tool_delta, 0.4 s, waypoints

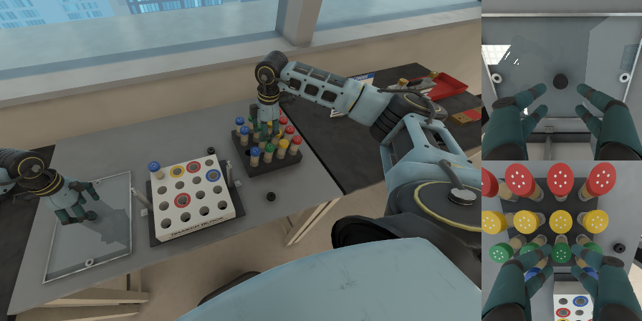R 78 470 464, 0 100 0, 34 0 -94, 27, tips 18 -21 131, 19 22 131, -19 22 131, -19 -21 131. L -453 541 222, 0 100 0, -32 0 95, 43, tips 19 29 131, 19 -30 131, -19 -30 131, -19 30 131. Base. Camera 609, 0 81 59, 100 0 0

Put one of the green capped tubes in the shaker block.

R502499521500500500486t500507500i500493500m500494500r500507500 L500500500500500500501t500500500i500500500m500500500r500500500 B500500500
